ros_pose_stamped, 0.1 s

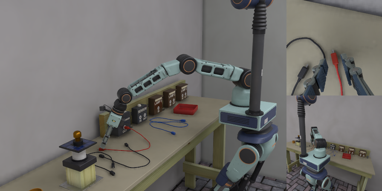R 533 603 44, 35 25 -90, 59 -81 1, 33. Base. Camera -610 1681 704, 61 -75 -26, -78 -62 -3
pose: {position: {x: 0.5331, y: 0.6034, z: 0.0440}, orientation: {x: -0.927, y: -0.305, z: -0.210, w: 0.064}}
gripper: {position: 0.0330}
base: {forward: 0.0000, left: 0.0000, turn_left: 0.000}

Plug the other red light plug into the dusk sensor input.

pose: {position: {x: 0.5354, y: 0.6047, z: 0.0312}, orientation: {x: -0.927, y: -0.303, z: -0.212, w: 0.068}}
gripper: {position: 0.0287}
base: {forward: 0.0001, left: 0.0000, turn_left: 0.000}
